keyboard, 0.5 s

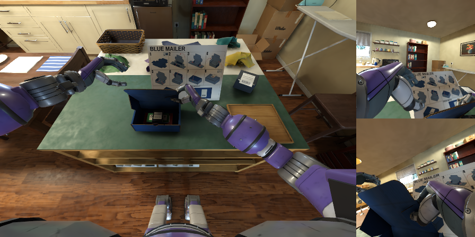R -25 405 389, -87 43 23, 0 -47 88, 1, tips 14 32 123, 21 48 125, 2 48 124, -12 52 120. L -212 297 390, 70 63 33, 0 46 -89, 46, tips 15 -16 125, 21 -77 126, 4 -77 125, -12 -78 122. Base. Head 0 57. Camera 578, 0 84 54, 100 0 0

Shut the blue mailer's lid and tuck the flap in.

R> x1 L> d81 r24 w4 k1 q9 j18 x1
